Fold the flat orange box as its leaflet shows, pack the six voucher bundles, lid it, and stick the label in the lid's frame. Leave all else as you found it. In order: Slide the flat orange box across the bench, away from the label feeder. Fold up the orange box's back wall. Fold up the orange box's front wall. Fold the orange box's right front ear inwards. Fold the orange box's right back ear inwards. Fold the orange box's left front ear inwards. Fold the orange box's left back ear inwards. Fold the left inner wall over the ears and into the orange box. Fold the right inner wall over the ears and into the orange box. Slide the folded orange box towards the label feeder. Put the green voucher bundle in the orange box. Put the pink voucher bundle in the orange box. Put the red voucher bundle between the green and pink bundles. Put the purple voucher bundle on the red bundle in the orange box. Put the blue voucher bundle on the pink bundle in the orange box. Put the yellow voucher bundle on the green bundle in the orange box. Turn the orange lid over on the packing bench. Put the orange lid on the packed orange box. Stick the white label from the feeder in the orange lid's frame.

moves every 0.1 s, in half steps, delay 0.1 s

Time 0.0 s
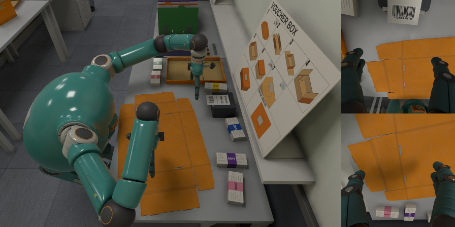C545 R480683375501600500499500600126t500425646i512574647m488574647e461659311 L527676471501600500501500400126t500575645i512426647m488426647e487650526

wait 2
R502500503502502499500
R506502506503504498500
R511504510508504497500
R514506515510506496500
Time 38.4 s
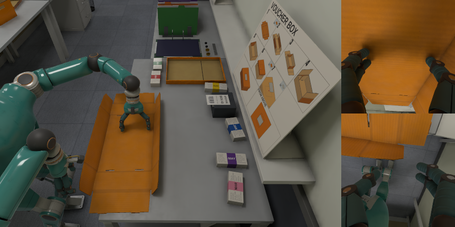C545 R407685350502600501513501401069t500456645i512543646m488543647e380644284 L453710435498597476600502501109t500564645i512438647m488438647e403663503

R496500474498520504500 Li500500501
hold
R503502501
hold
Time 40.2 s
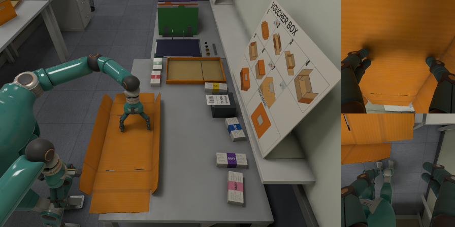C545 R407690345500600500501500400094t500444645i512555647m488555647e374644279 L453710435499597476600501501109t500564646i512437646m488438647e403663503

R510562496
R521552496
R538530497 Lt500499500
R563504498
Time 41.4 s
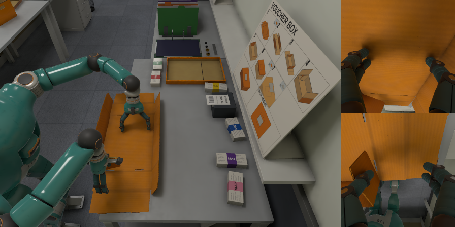C545 R435698361499600500501500400095t500443646i512555647m488555647e396650298 L454710435499597476600502501109t500563645i512437646m488438647e403662503

R479522579 Lt500499501
R465530569
R461528555
R461526539
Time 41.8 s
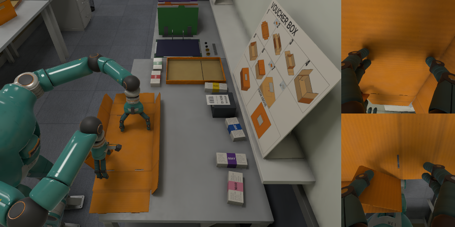C545 R429703380500600500501500400095t500443646i512555647m488555647e404653309 L453710435499597476600502501109t500564646i512437647m488438647e404663503

R468522525
R481514512 Li500503501
R503502498
R525490484
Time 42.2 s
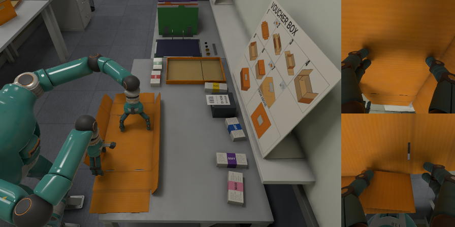C545 R424707385500600500501500400096t500443646i512555647m488555647e405654312 L453710435499597476600502501109t500564646i512437647m488438647e404663503

R542476462 Lt500499500
R553458438
R548440430
R532422435
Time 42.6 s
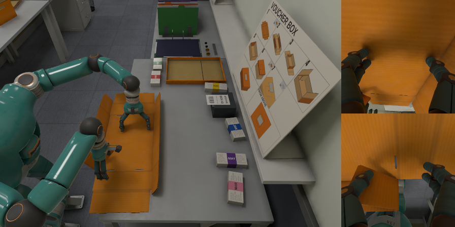C545 R432700375500600500501500400096t500443646i512555647m488555647e403653308 L453710435499597476600501501109t500564646i512437646m488438647e403663503

R530420446500500496500e476458477
R544432458499500491500
R570454461499500487500 Li500504502
R599480459500500481500
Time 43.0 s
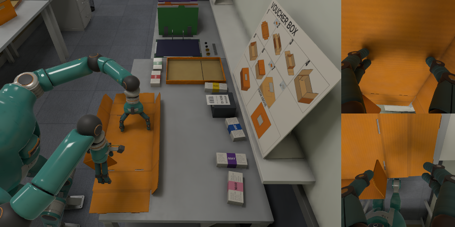C545 R441684364504600500501500400096t500443646i512555647m488555647e398645303 L453710435499597476600502501109t500564645i512437646m488438647e403663503

R619498456500500477500
R623504456500500477500
R623504456500500477500 Lt500498500
R621506455498500475500
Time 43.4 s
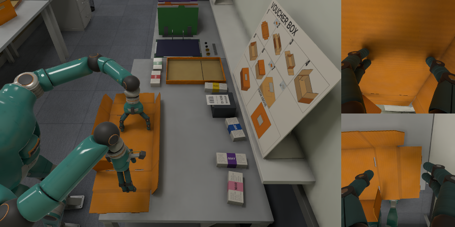C545 R465682354519598501501501400096t500443646i512555647m488555647e400646306 L453710435499597476600502501109t500564645i512437646m488438647e403663503

R609520460500500477500
R590540467500500481500
R560562479499500487500 Lt500498501
R531582490 Li500504503
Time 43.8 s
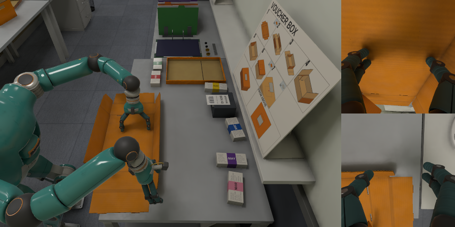C545 R486688346532595501501500400096t500443646i512555647m488555647e404650311 L453710435498597476600502501109t500564645i512437646m488438647e404663503

R505580497
R483558496500500500500
R457526496500500504500e482502464 Li500505502
R435500498501500509500e472488456
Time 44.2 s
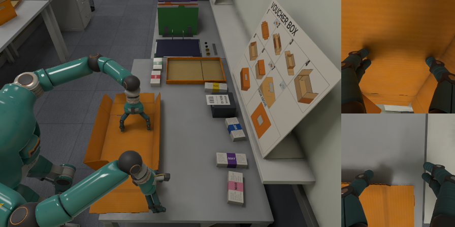C545 R486701345533594500501500400096t500442645i512555647m488555647e403657308 L454710435498597476600502501109t500563646i512437647m488438647e404663503

R422488511500500514500t500501500e476482466
R419486529499500517500
R428486550499500517500
R440494566500500519500
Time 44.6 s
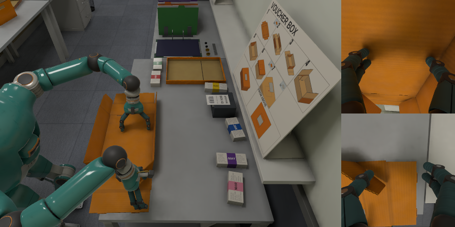C545 R469699349524597500501500400095t500443645i512555647m488555647e399653301 L453710435498597476600502500109t500564646i512437647m488438647e403662503

R457500579501498516500 Li500505501
R475506589500498512500
R495514590500500507500
R515520588500500504500
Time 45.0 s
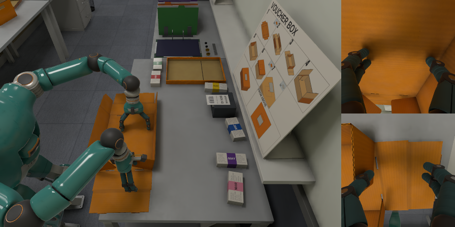C545 R460699366515599500501500400095t500444645i512555647m488555647e403653308 L453710435499597476600502501109t500564645i512437646m488438647e403662503

R530526578
R540530567t500499500
R544528551
R541524536
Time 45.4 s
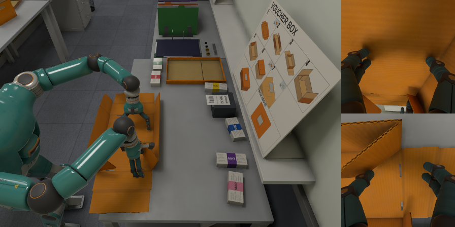C545 R466704381513599500501500400095t500444645i512555647m488555647e409655324 L453710435499597476600501501109t500564645i512437646m488438647e403662503

R529516520t500499500
R515508509
R496498493t500499500
R473488477
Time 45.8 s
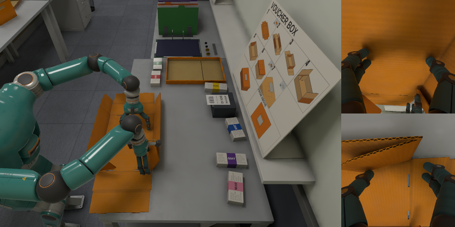C545 R471707385513599500501500400095t500443646i512555647m488555647e411657332 L453710435499597476600501501109t500564645i512437646m488438647e403662503

R459472453 Lt500497501i500506503
R451456434
R461438427
R481420439
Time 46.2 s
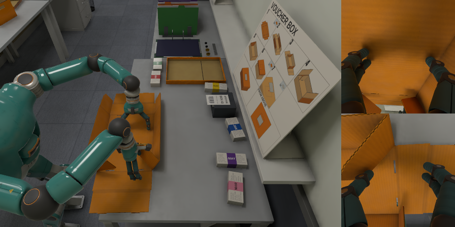C545 R462699374515599500501500400096t500443646i512555647m488555647e408654319 L453710435499597476600502501109t500563646i512437647m488438647e403662503

R499420461
R506436480
R505462492
Lt500498500
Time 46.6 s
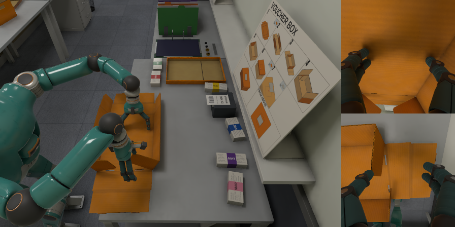C545 R461684366514599501501501400096t500443646i512555647m488555647e404647313 L453710435499597476600502501109t500564646i512437647m488438647e403662503

R503498501
hold
Li500507502
hold
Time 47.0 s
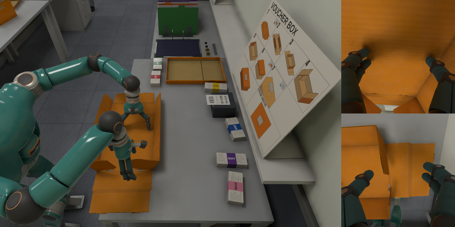C545 R461683366514599500501500400096t500443646i512555647m488555647e404646314 L453710435498597476600502501109t500564645i512437647m488438647e403662503

hold
R497502507500484500500t500492500i500508500m500508500 L497518502t500494500i500506500m500505500
R492502514500466500500t500487500i500515500m500515500e500496500 L497504502i500505500
R485502526498440501500i500514500m500514500e498494501 L498478501i500505500m500505500
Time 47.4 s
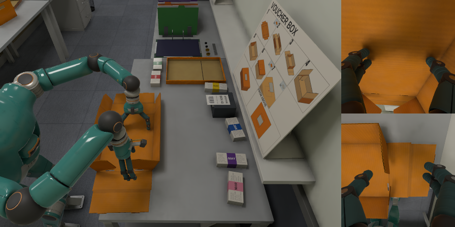C545 R460683367514599502509500400105t500438646i512560647m488560647e404646314 L453710435498597476600502501107t500563645i512438646m488440647e403662503

R476498537497418499500t500492500e503504505 L499450503500502496500i500505501m500503500
R470498542497404499500e504508507 L496434509502508496500t500498500i500503500
R470500542498398501500 L491438520505516497500t500496502i500506501m500505501
R471502544499396503500 L484448534510526496500t500481502i500516501m500516501
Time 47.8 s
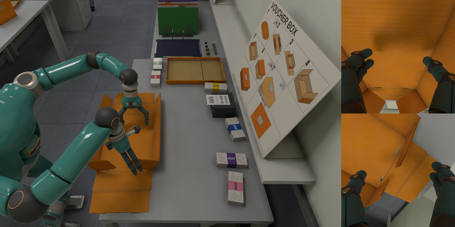C545 R455683375510599507565499424126t500428646i512571647m488571647e405646315 L452700437500597478600500497097t500558645i512444647m488444647e403659504

R470502547498398501500 L477456545513536494500t500497500i500503500m500503500
R472504558500410500500 L474456552515542493500t500505499i500495499m500495499
R478512566500426500500 L470460554516544495500
R486524572498452501500 L463466558514548496500t500505499
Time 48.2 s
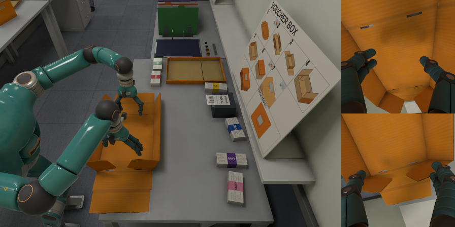C545 R449684386502599511599500483126t500427646i512571647m488571647e407648320 L447690447499599487595497470090t500554646i512447647m488447647e400653507

R494532573500476500500 L453472565511552495500
R498538553500492500500 L438480574508558495500
R499542529 L422488582507564496500
R499544513 L413494588504568500500
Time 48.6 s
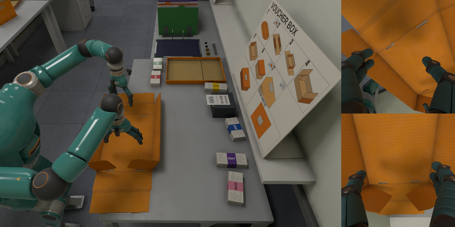C545 R448691399500600510600500501126t500427646i512571647m488571647e410651331 L436685462500600495575497434095t500556645i512444646m488444646e391650517

R499542506 L408496591503570501500
R500544504 L408498594503572501500
R499544503 L410498590503570498500
R501544502 L420502579503562498500
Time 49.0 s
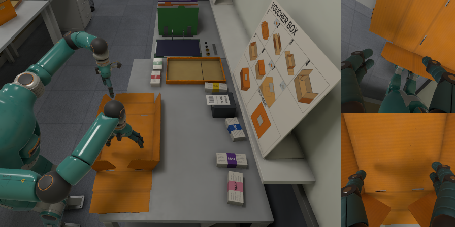C545 R448700401500599510600500501126t500427646i512571647m488571647e411656331 L416685481500600498533499406095t500557645i512444646m488444646e370647532

R500544500 L435506562503550501500
R501544502 L459514540501532502500
R500540500 L481518519501516502500
R500532500e500508496 L494516506
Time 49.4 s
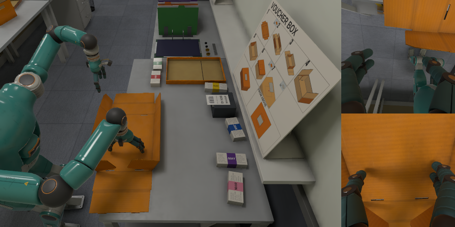C545 R448709401500599510600500501126t500427646i512571647m488571647e411661330 L404687493500600500502500400095t500557645i512444646m488444646e347642538

R500522500 L499512503
L501508502
R500508500
hold
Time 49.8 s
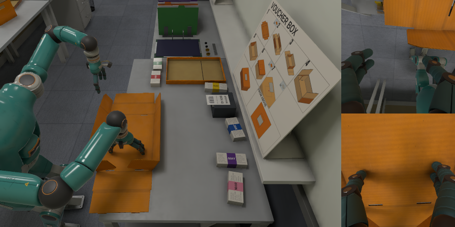C545 R448712401501599510600499501126t500427646i512571647m488572646e411662330 L404689493500600500501500400095t500557645i512444646m488444646e346641538

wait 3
L503500498
hold
L503500501
Rm500499501
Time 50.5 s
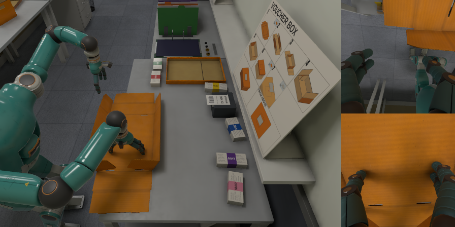C545 R448712401501599510600499500126t500427646i512571647m488572646e411662330 L404689493500600500501500400095t500557645i512444646m488444646e346642538

hold
hold
R502510499t500501499 L502504499
R502514499m500498500 L502506499
R502518499t500501500 L503512498
